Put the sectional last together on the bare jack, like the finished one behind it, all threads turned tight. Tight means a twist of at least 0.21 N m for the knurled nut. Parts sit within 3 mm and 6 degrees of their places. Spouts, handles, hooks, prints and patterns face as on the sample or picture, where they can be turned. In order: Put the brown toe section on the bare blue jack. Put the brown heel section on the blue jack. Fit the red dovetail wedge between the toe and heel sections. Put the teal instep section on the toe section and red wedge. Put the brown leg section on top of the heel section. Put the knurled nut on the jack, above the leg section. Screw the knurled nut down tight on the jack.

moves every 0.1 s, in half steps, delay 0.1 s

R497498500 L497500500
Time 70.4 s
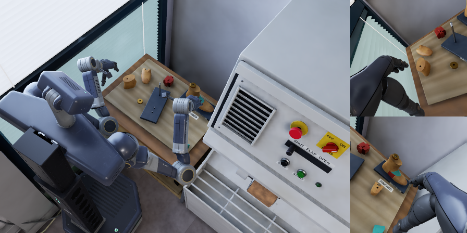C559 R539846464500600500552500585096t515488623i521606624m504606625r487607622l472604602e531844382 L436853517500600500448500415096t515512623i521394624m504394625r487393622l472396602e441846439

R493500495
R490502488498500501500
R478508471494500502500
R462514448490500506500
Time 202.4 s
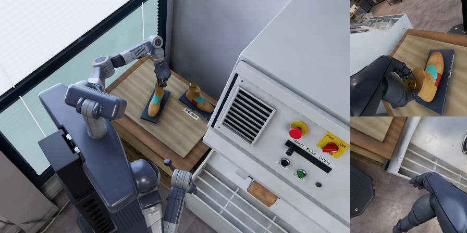C559 R527855363466591475573542554096t515488623i521606624m504606625r487607622l472604602e514823288 L503872524501600500459500591023t517473624i524435626m506435625r490457556l478458551e432823508

Lt501470489i497521492
Lt501477492i498516494m500509496
L496498499501496502500t500492498i499505499m500503499
L496498499501490502500t500501500i499499500m500499500
L496498499500476500500t500502500i499498500m500498500
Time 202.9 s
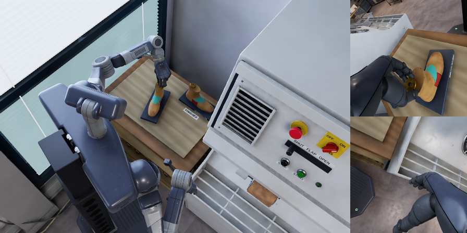C559 R527855363466591475573542554096t515488623i521606624m504606625r487607622l472604602e514823288 L503872524500600500458500591024t516473624i525435626m505435625r490457556l478458551e432823508

L496500499500458500500t501503500i500497500m500497500
L497500499500434500500t501504500i500496500m500497500e435530485
L500500500500414500500t500507500i500489499m500491500r500502504l501502504
L499500498499406498500t499505500i500493499m501493500r500501504l500501503
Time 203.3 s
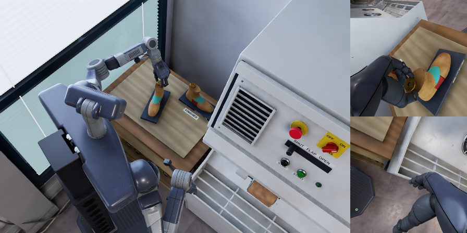C559 R527855363466591475573542554096t515488623i521606624m504606625r487607622l472604602e514823288 L502872524500600500432499573031t517477624i524430626m505431625r490457556l478458551e423827506

L499498498501404497500i500497499m501496500r500502507l501502506e430538464
L499498498500404500500t499501500r500501504l500501503
L499498496499406498500m500501500r500500503l500500503
L499498496499406498500r500500502l500500502
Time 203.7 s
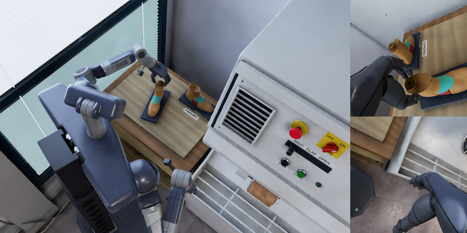C559 R527855363466591475573542554096t515488623i521606624m504606625r487607622l472604602e514823288 L502872525499600501400499509043t516482624i524424625m506424625r490459562l478461556e408835499

L499498498500408500500t499495500i500504500m500504500r500501503l501500503
L500498500500422500500m500505500
L500498500499442498500t500495500i500504500m500505500e519516493
L498500501500468500500t500496500i500504500m500505500
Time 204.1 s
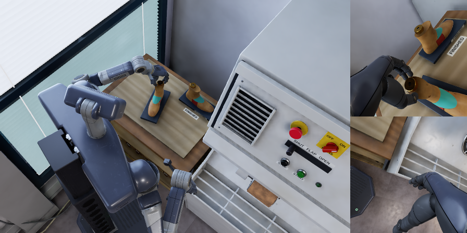C559 R527855363466591475573542554096t515488623i521606624m504606625r487607622l472604602e514823288 L503872524500600500416500445036t515478624i524427625m506428625r490460566l479461559e407842494

L498500501501496502500t500496500i500504500m500505500
L497500499501528502500t500496500i500504500m500505500
L497500499500550500500t500501500i500504500m500506500
L498500501500558500500t500499499i499500500m500501499
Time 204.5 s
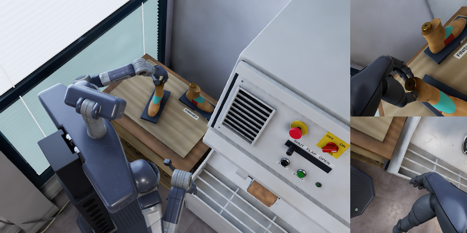C559 R527855363466591475573542554096t515488623i521606624m504606625r487607622l472604602e514823288 L503872524500600500422500438028t515475625i524432625m506433626r490460566l479461560e407842494

L497500499500558500500t500487497i499505499m500505498r500499499l500500499
L499498496500554500500t501475493i498511497m500509496r500500497l500500497e497476516
L501498496499550498500t501469489i498516495m500514494
L501498496499544498500t501471489r500500497l501500497
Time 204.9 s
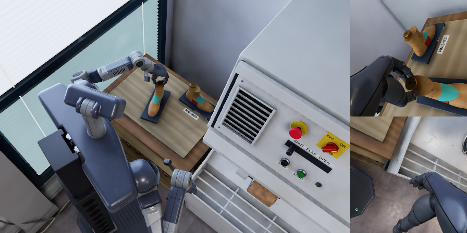C559 R527855363466591475573542554096t515488623i521606624m504606625r487607622l472604602e514823288 L502872525500600501402500480024t517472624i523432625m506435625r490460565l479460558e405837497

L500498494500536500500t500471489i498517495r500500497
L502498493500522500500r500500497l501499498
Lr500500497l500500498
L499496492
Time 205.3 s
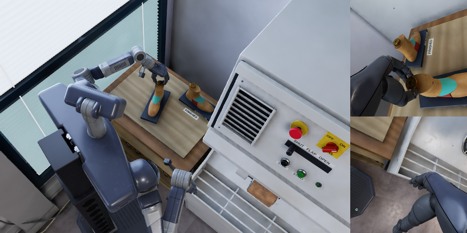C559 R527855363466591475573542554096t515488623i521606624m504606625r487607622l472604602e513823288 L503872525501600501400501505022t518471624i523432625m506437625r490460561l479460556e407835499

Lt498471489r500499497l500500498
L499498492500506500500
L499498492500524500500
L499498492499544503500r499499499l500499499
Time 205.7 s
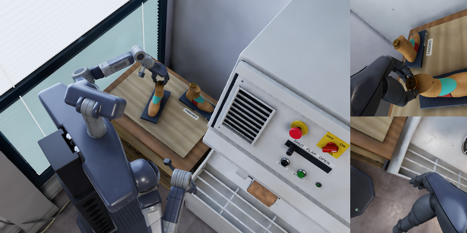C559 R527855363466591475573542554096t515488623i521606624m504606625r487607622l472604602e513823288 L503872525501600501400501508022t518472624i523432625m506437625r490459557l479460553e407835499

L499498492499548503500e529478521
L499498492500540500500e523482517
L497498491500524500500t496471488m500512495r500498499l500499499
hold
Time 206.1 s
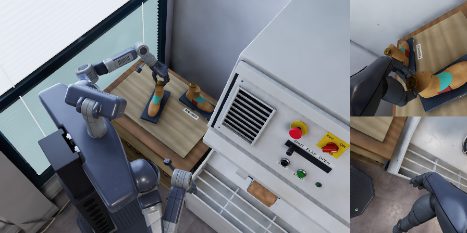C559 R527855363466591475573542554096t515488623i521606624m504606625r487607622l472604602e513823288 L503872525501600501407501537022t519471624i523432625m506437625r490459557l478459552e412831503

hold
Lt496478492i500514496m500509496
Lt498493498i500505499m500503499
Lt500501500i500499500m500499500r500501500
Lt500502500i499498500m500498500
Lt499503500i500497500m501497500
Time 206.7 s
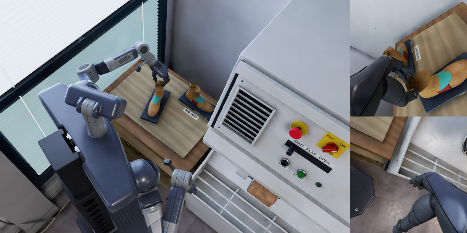C559 R527855363466591475573542554096t515488623i521606624m504606625r487607622l472604602e513823288 L503872525501600501408501540025t519473624i523430626m505436625r490457556l478458551e412831503

Lt499504500i500496500m501496500
Lt498505500i500496500m501492500r500502503l500500503
Lt497503500i501499500m501493500r500501506l501502505
Lt497502500i501502500m501496500r500501505l500501503
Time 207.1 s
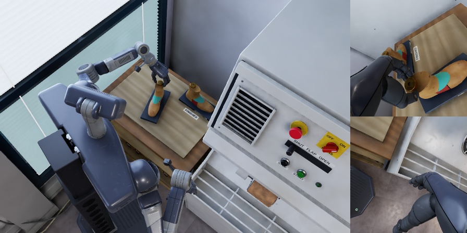C559 R527855363466591475573542554096t515488623i521606624m504606625r487607622l472604602e513823288 L503872524501600500409500541036t518478624i523425626m506429625r490459558l478458553e412831503

L500500500m501500500l501502504
Lm500501500r500500502
Lr500500502l501501503
Lr500500502l500500502
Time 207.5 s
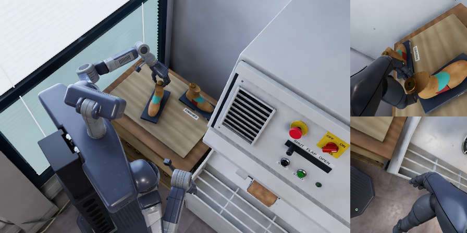C559 R527855363466591475573542554096t515488623i521606624m504606625r487607622l472604602e514823288 L503872524500600500409500541036t516479624i524428626m506427625r490460563l479461558e413831503

L497496499t499504500i500496500m500496500r500500502
L497492499t499512500i500488500m500488500r500500502l500500501
L499482498r500500502
L499460498
L499442498
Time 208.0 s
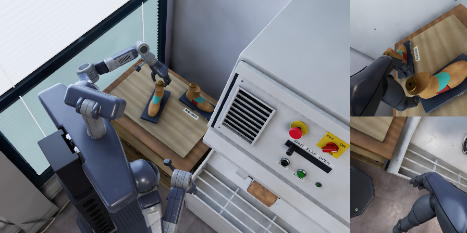C559 R527855363466591475573542554096t515488623i521606624m504606625r487607622l472604602e514823288 L503870524500600500409500541056t515488624i524418626m506417625r490460566l479461559e413831503

L497436499
L497440497e501468515
L499458498
L499480498
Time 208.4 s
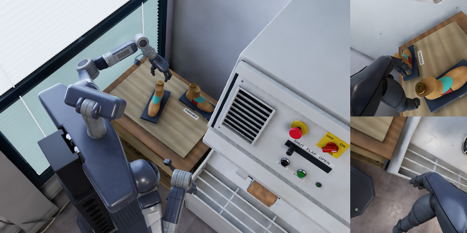C559 R527855363466591475573542554096t515488623i521606624m504606625r487607622l472604602e514823288 L503857524501600500409500541060t515491624i524416626m506416625r490460566l479461559e413825506

L499492498
hold
hold
hold
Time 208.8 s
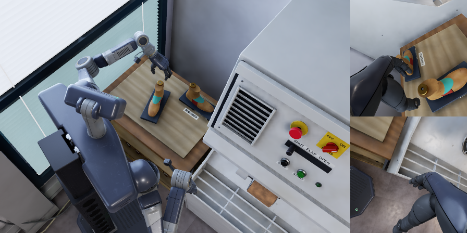C559 R527855363466591475573542554096t515488623i521606624m504606625r487607622l472604602e514823288 L503854524500600500409500541060t515491624i524416626m506416625r490460566l479461559e413823507

hold
hold
hold
hold
